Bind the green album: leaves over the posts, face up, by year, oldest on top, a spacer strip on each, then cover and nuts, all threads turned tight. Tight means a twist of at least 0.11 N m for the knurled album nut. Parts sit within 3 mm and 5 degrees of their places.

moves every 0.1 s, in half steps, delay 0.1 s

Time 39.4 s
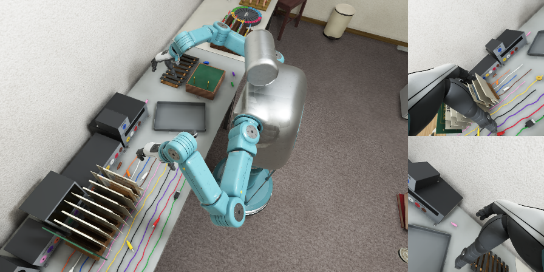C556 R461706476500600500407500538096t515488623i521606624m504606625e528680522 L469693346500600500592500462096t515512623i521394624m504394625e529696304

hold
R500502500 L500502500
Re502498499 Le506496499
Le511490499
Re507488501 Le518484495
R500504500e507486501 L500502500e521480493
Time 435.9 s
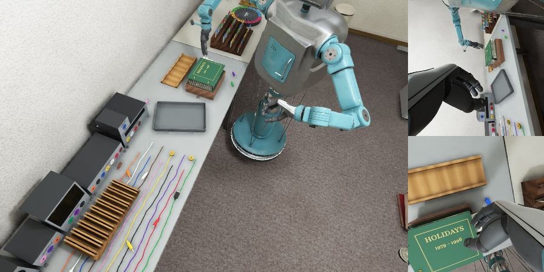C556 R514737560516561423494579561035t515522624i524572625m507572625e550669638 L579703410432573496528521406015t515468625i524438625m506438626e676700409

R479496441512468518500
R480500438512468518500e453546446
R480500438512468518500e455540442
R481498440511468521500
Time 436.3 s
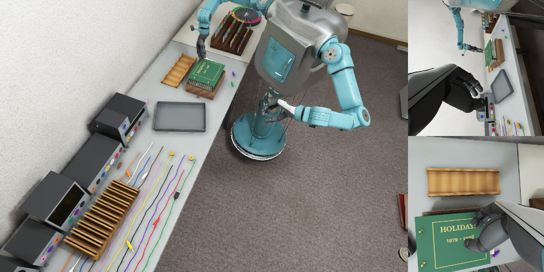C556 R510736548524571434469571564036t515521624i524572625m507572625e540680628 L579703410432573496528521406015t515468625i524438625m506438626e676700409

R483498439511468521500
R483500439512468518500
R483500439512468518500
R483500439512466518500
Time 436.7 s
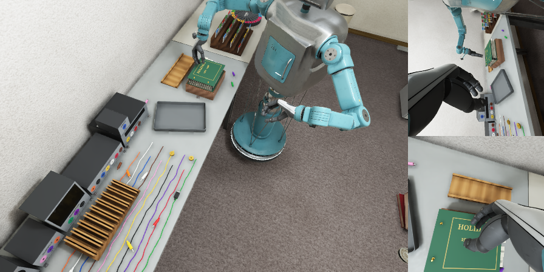C556 R506736535528580447445559559036t515521624i524572625m507572625e532687614 L579703410432573496528521406015t515468625i524438625m506438626e676700409

R483500439513466520500
R483500439513468520500
R484502441510468519500
R484506441510468519500
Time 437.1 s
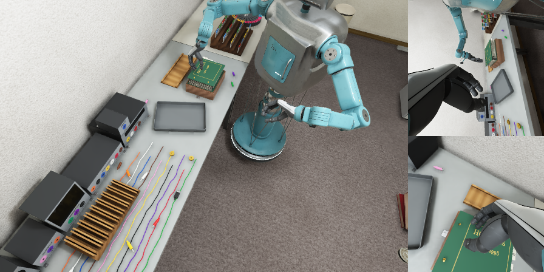C556 R503736522528588462424544548036t515521624i524572625m507572625e526690599 L579703410432573496528521406015t515468625i524438625m506438626e676700409

R483510439510468519500
R485520438512468518500
R484530441513468520500
R484546441511468521500
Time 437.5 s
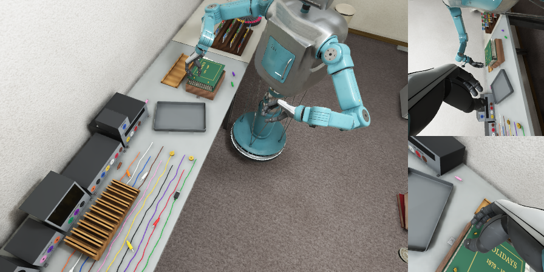C556 R499739510523594476409529531036t515521624i524572625m507572625e523692586 L579703410432573496528521406015t515468625i524438625m506438626e676700409

R486558440510468519500e504514444
R486568440512466518500e507516442
R484570441510468519500e512520441
R486568444510470519500
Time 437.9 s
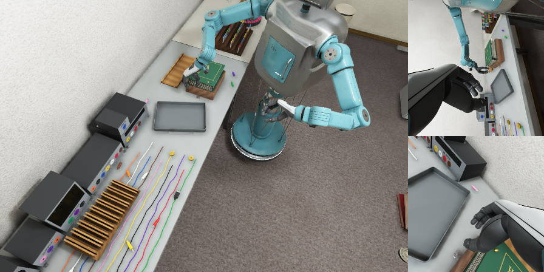C556 R495751498513599490401514509036t515521624i524572625m507572625e524695573 L579703410432573496528521406015t515468625i524438625m506438626e676700409

R489562451510472518500
R492550461507478512500
R495536473505486509500
R495520487
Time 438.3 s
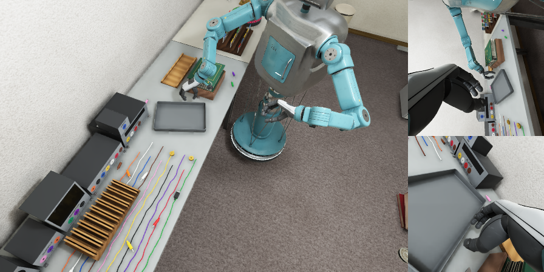C556 R492764487502600499401502490036t515521624i524572625m507572625e527699562 L579704409432573496528521406015t515468625i524438625m506438626e676700409

R498508496499498503500
R500500500
hold
hold
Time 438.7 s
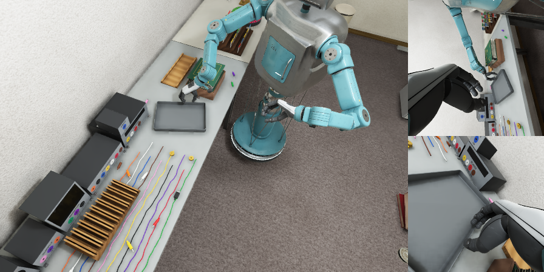C556 R491766486500600500401500486036t515521624i524572625m507572625e528700560 L579703410432573496528521406015t515468625i524438625m506438626e676700409

hold
B501502500
B507507500
B514514500
B522521500
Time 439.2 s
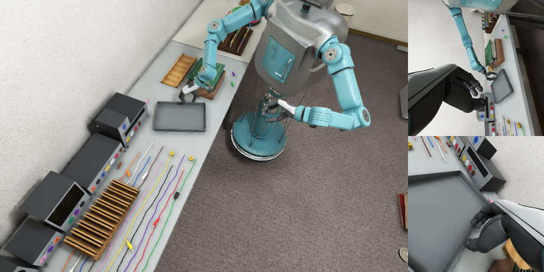C556 R491766485500600500401500487036t515521624i524572625m507572625e528700558 L579703409432573496528521406015t515468625i524438625m506438626e676700407

B529528501
B535534501
B539538500
B542542500
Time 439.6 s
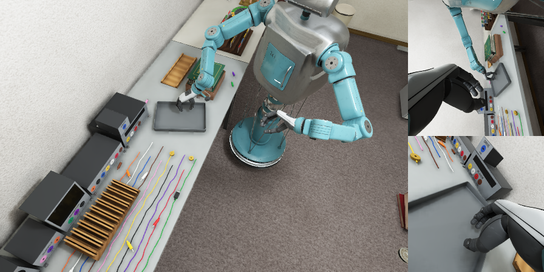C556 R487766468500600500401500487036t515521624i524572625m507572625e524700542 L575703392432573495529521406015t515468625i524438625m506438626e672700391

B545545501
B546546501
B546545501
B545544501
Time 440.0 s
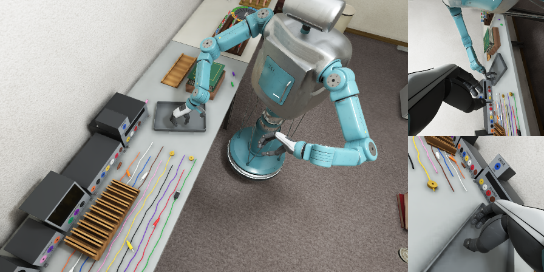C556 R481766440500600500401500486036t515521624i524572625m507572625e518700514 L568703364432573496529521407015t515468625i524438625m506438626e666700363

B543542500
B539538500
B534534501
B529528501
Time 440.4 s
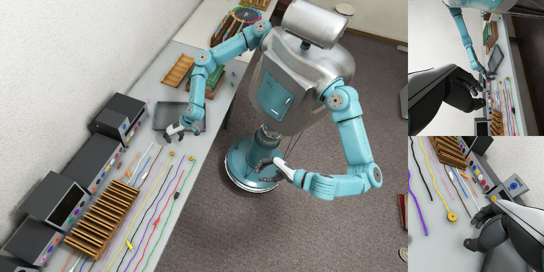C556 R475766413500600500401500486036t515521624i524572625m507572625e511700488 L562704337432573496529521407015t515468625i524438625m506438626e660700337

B523522500
B515515500
B508508500
hold
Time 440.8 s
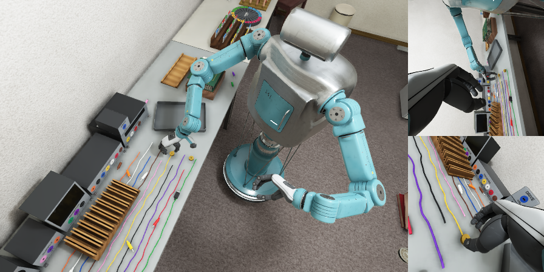C556 R471766399500600500401500486036t515521624i524572625m507572625e508700473 L559704323432573496529521407015t515468625i524438625m506438626e657700323

hold
hold
hold
hold
